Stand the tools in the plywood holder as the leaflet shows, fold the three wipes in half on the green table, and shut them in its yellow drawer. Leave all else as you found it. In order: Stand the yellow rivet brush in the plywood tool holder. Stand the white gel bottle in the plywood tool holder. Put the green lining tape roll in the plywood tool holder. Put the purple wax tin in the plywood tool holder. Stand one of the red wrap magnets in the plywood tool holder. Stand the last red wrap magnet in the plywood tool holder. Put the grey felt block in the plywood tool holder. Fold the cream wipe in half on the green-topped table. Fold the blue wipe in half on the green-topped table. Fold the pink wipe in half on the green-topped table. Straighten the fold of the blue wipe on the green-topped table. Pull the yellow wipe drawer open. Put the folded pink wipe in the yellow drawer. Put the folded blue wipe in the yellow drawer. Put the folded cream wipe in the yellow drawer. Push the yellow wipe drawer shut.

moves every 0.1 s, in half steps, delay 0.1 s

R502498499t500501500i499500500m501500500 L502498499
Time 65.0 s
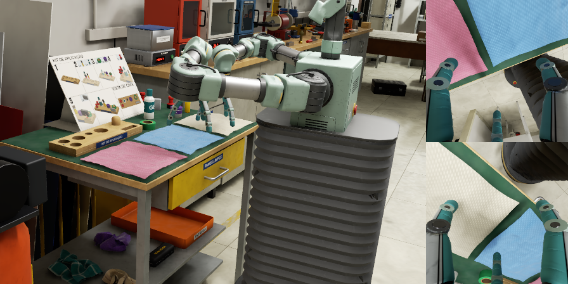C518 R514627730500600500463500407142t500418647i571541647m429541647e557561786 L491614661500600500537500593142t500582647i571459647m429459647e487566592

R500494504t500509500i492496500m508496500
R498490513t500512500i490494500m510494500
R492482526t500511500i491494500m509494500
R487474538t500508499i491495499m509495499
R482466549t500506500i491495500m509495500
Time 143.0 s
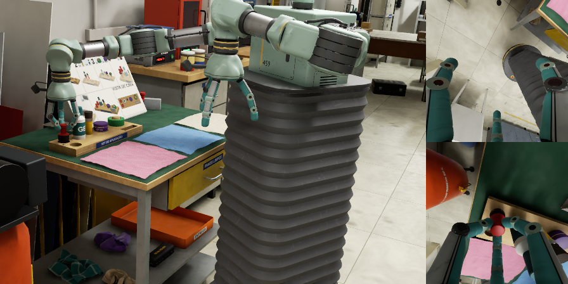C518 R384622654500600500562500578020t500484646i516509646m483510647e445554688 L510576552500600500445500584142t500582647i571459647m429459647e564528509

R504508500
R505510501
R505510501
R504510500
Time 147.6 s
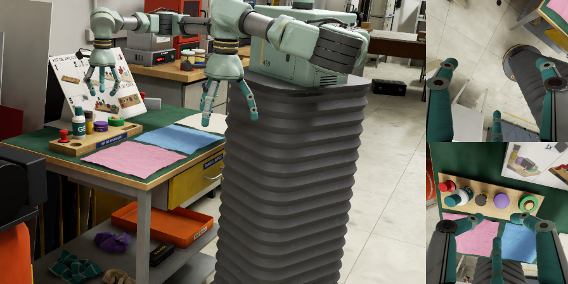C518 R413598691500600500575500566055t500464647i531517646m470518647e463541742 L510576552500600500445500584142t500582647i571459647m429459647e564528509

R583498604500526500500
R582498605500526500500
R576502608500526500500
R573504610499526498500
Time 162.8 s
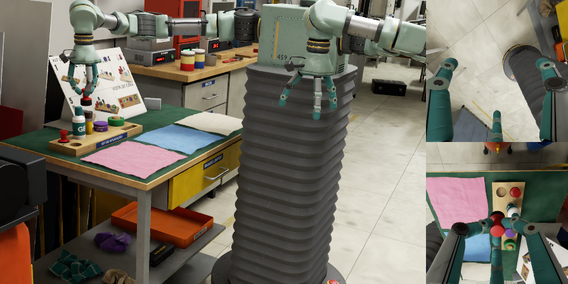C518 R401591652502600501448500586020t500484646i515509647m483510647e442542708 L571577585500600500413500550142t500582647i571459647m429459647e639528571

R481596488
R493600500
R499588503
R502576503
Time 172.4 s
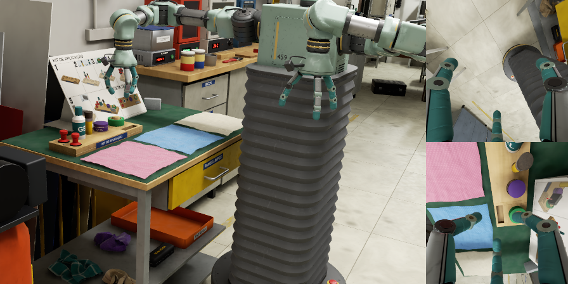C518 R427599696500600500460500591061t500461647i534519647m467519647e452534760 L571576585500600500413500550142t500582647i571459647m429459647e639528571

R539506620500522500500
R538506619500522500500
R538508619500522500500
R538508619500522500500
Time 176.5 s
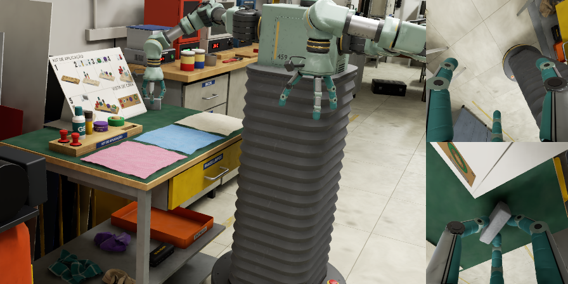C518 R441631805500600500502500600033t500476647i523513647m480512647e500534801 L571576585500600500413500550142t500582647i571459647m429459647e639528571

Rt500500499i496497500m500500499
Ri495497499
Ri495497500
Ri495497500
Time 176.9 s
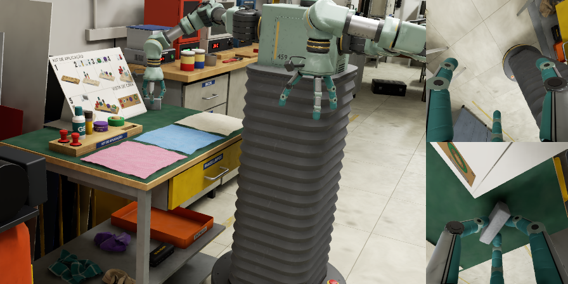C518 R441631805500600500502500600031t500475647i519512647m480512647e500534801 L571576585500600500413500550142t500582647i571459647m429459647e639528571

Ri495497500
Ri494496499
Rt500501500i493495499
hold
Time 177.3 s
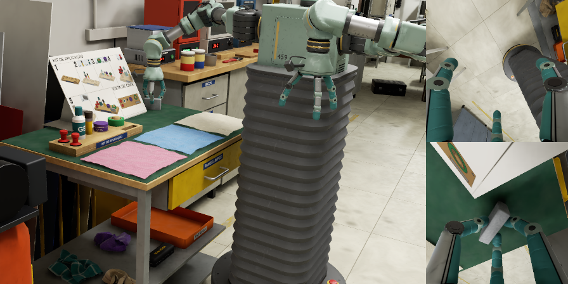C518 R441631805500600500502500600029t500475647i517511648m480512646e500534801 L571576585500600500413500550142t500582647i571459647m429459647e639528571

Rt500501500i493495499
Ri492494498
Ri492494498
Ri491494498
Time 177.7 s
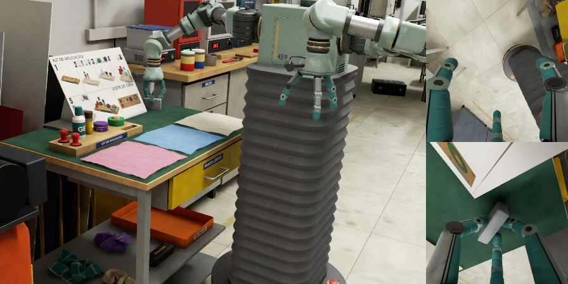C518 R441631805500600500502500600027t500474647i513509649m480512646e500534801 L571576585500600500413500550142t500582647i571459647m429459647e639528571

Ri491494497
Rt500503499i494495497m501499500
Rt500508497i490492493m506496497
Rt500512495i486489490m511493495
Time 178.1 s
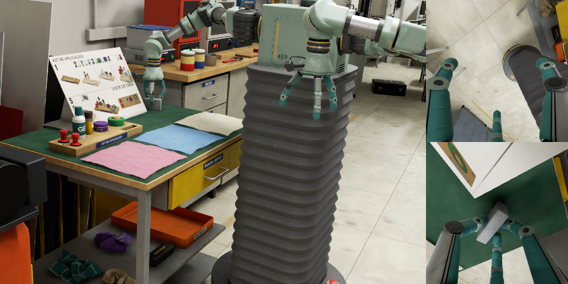C518 R441631805500600500502500600025t500473648i510508649m481511646e500534801 L571576585500600500413500550142t500582647i571459647m429459647e639528571

Rt500514495i484488489m513493494
Rm509495496
Rt500513495m505497498
Ri490486492m503498498
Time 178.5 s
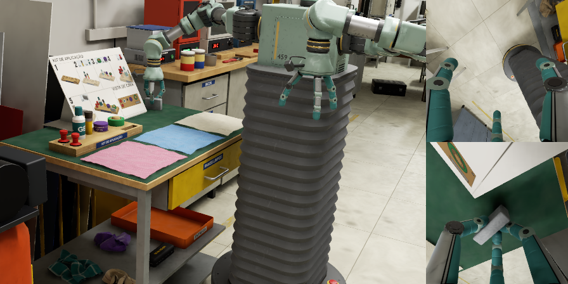C518 R441631805500600500502500600016t500475647i504510646m489506643e500534801 L571576585500600500413500550142t500582647i571459647m429459647e639528571

hold
hold
R503490501
R503480501
R503466501i492485492m503497499e511484503
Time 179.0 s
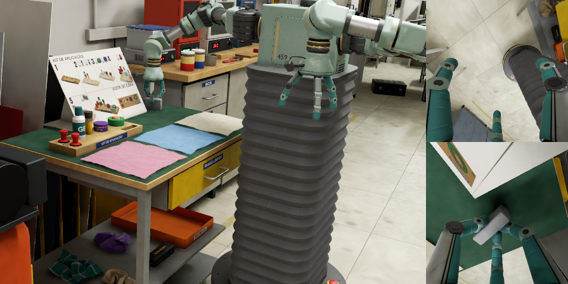C518 R441631805500600500501500600016t500475647i504510646m489507643e500533801 L571576585500600500413500550142t500582647i571459647m429459647e639528571

R503454501
R504442495
R504436486
R506440466500490500500
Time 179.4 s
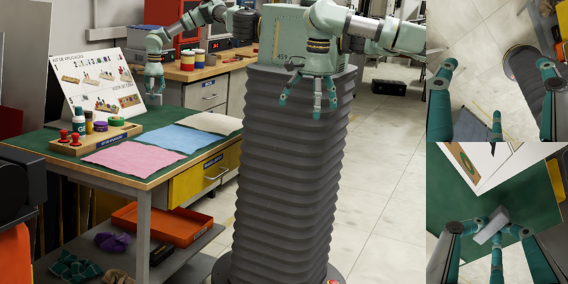C518 R441625805500600500501500600016t500475647i504509646m489506643e502530802 L571576585500600500413500550142t500582647i571459647m429459647e639528571

R509452444500480500500
R511470427500468500500i492484492m503497498
R510482418500462500500
R511490415500458500500e493488495
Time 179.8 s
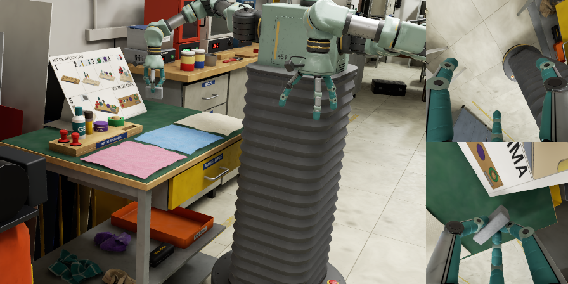C518 R442617797500600500492500600016t500475647i504509646m489506643e503522801 L571576585500600500413500550142t500582647i571459647m429459647e639528571

R512494412498456501500e490490494
R512494412498456501500e487492494
R513494414498456501500i493483492
R513494414500456500500
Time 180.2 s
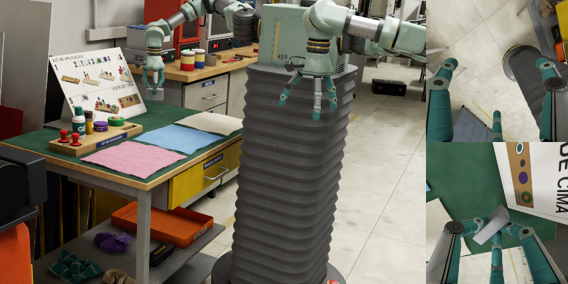C518 R444616781500600500465500594016t500474647i504509646m489506643e500519800 L571576585500600500413500550142t500582647i571459647m429459647e639528571

R512494412500456500500
R512494412500456500500
R512494412498458501500
R513492414498458501500e464498482
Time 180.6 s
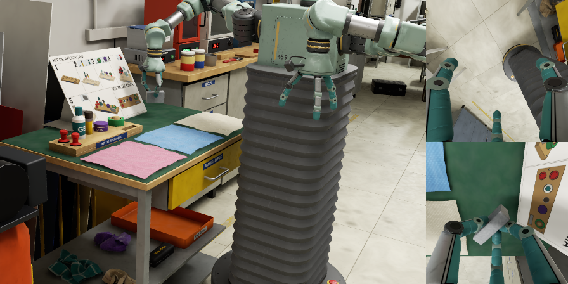C518 R445615768500600500445500584016t500474647i505509646m489506643e496517798 L571576585500600500413500550142t500582647i571459647m429459647e639528571

R512492412498458501500e461502481
R506492414500456500500t500514495m501497499e451506475
R499494415500456500500e443508468
R490494415500456500500e438508464
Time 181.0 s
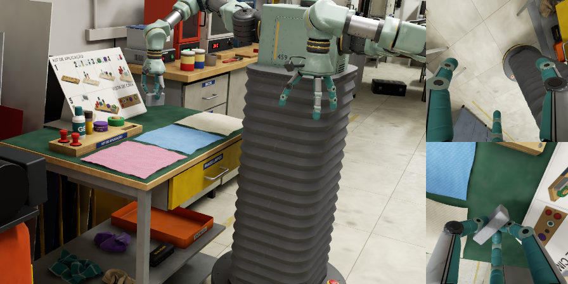C518 R446614752500600500424500565016t500474647i505509646m489506643e488517793 L571576585500600500413500550142t500582647i571459647m429459647e639528571

R482496416500456500500e436512461
R474494418500456500500t500515494i494483493e434516457
R470494420500458500500
R466494421498462501500
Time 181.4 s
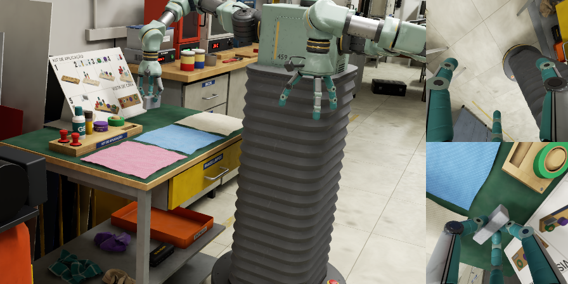C518 R443614738500600500410500544016t500474647i505508646m489506643e477519787 L571577585500600500413500550142t500582647i571459647m429459647e639528571

R467496422498470501500
R466496421500480500500
R466494421
R466494421
